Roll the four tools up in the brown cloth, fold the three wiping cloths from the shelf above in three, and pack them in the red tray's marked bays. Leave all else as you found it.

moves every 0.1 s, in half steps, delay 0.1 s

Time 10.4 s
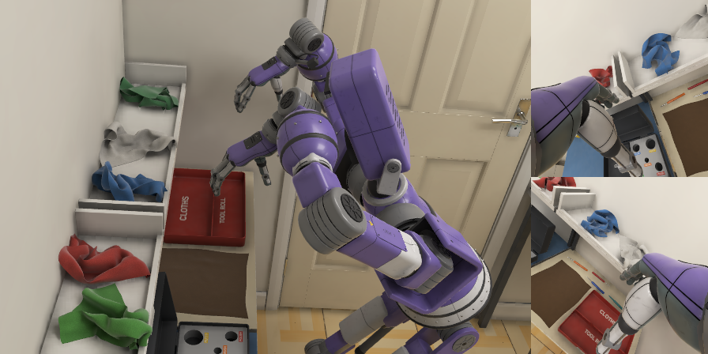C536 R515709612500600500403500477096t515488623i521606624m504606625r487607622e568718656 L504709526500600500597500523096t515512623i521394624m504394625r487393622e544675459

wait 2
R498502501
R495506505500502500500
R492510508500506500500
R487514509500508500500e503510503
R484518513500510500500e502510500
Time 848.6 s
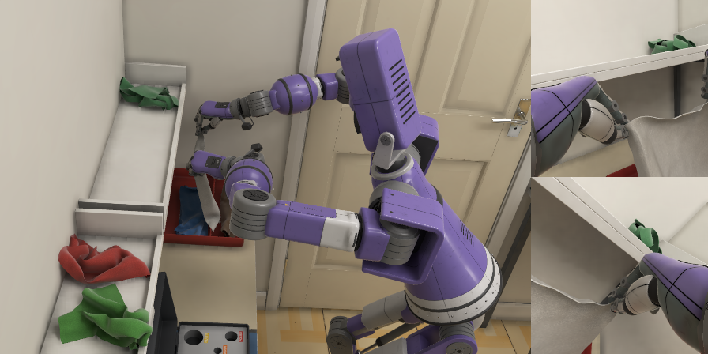C536 R472764661461590516411458517000t516543625i525551626m505545625r490543555e584720674 L473765611466579552591542496000t515461625i525453625m503455625r490457556e511719512

R484514500503500505500 L484514498
R484512498502500507500 L484514498501500504500e500504506
R486514498500500506500 L484514500500500506500e500508506
R485514500501500504500 L484512500500500506500e500510506
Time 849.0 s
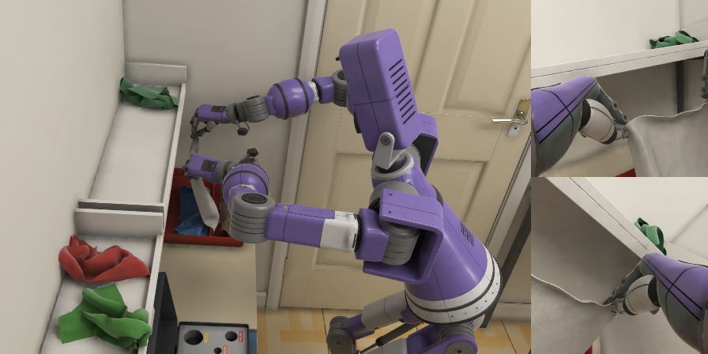C536 R469766661457589517412455516000t516543625i525551626m505545625r490543555e581722673 L470768611464577552589545496000t515461625i525453625m503455625r490457556e511722513

R485516500501500504500 L486516498499500504500
R484512498500500506500 L484512500500500506500
R484514498500500506500 L484514500500500506500
R484512500501500504500 L484514500501500504500
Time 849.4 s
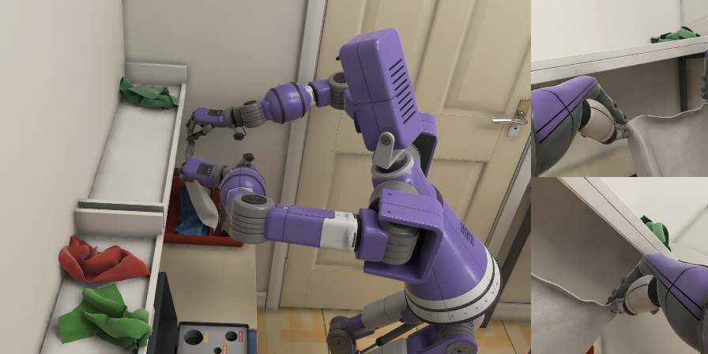C536 R466769661454587518414451516000t516543625i525551626m505545625r490543555e579724672 L467770611461576552587548496000t515461625i525453625m503455625r490457556e512724513

R485514500501500504500 L484514498501500504500
R484514500502500507500 L484514498500500506500
R484514498 L484514500500500506500
R485512500501500504500 L485512500
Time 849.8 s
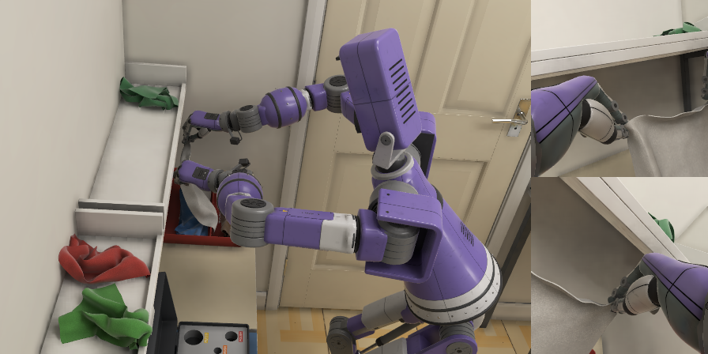C536 R462772661451585518416448516000t516543625i525551626m505545625r490543555e576727671 L463773611458574552586551496000t515461625i525453625m503455625r490457556e512727514

R490510499501500504500 L488510499499500504500
R492506500 L492508500
R494504500 L496506501500500502500
R496502501500500502500 L498502500
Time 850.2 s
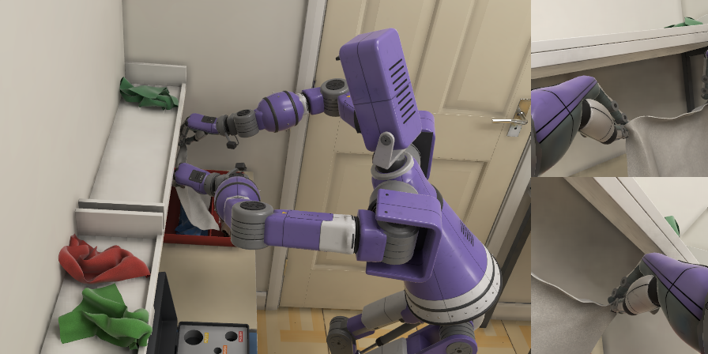C536 R460774661449584519417446515000t516543625i525551626m505545625r490543555e575729670 L461775611456573552584554495000t515461625i525453625m503455625r490457556e512729515

R500502500
hold
hold
hold
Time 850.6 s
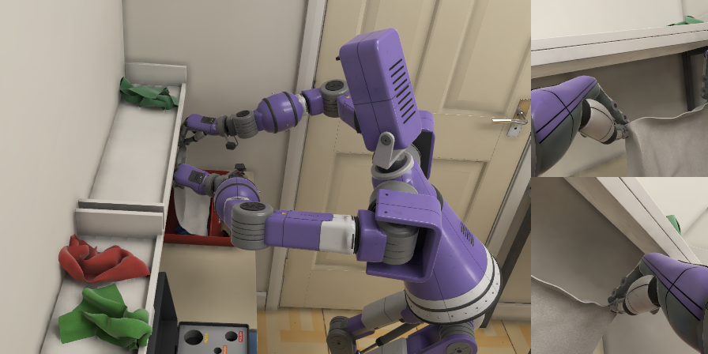C536 R459774661448583519418445515000t516543625i525551626m505545625r490543555e574730670 L460776611456573552584554495000t515461625i525453625m503455625r490457556e512729515

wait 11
R502502500500500498500 L502502500
R504504501 L504506501
R506508501499500496500 L506510501499500498500
R508512500 L508510502499500496500
R510512501499500496500 L510512501497500495500e500494502
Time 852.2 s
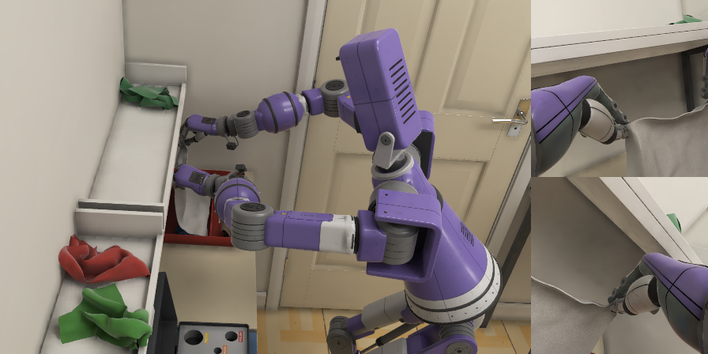C536 R460775661449584519417447516000t516543625i525551626m505545625r490543555e575729670 L461777611456573552584554495000t515461625i525453625m503455625r490457556e512730515

R510514501500500494500 L512514501497500495500e500494508
R510514501500500494500 L512514501498498493500
R510512501500500494500 L510514501498498493500
R512516501500500494500 L511516499498500493500
